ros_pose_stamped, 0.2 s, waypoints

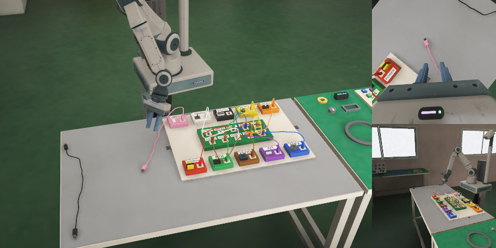R 448 -210 146, 25 -37 -89, -82 -57 0, 29. Base. Camera 1778 -586 1241, -73 29 -62, 38 93 0
pose: {position: {x: 0.4485, y: -0.2095, z: 0.1460}, orientation: {x: 0.861, y: -0.454, z: 0.204, w: 0.107}}
gripper: {position: 0.0295}
base: {forward: 0.0000, left: 0.0000, turn_left: 0.000}

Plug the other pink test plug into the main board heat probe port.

pose: {position: {x: 0.4670, y: -0.2232, z: 0.1320}, orientation: {x: 0.865, y: -0.399, z: 0.276, w: 0.128}}
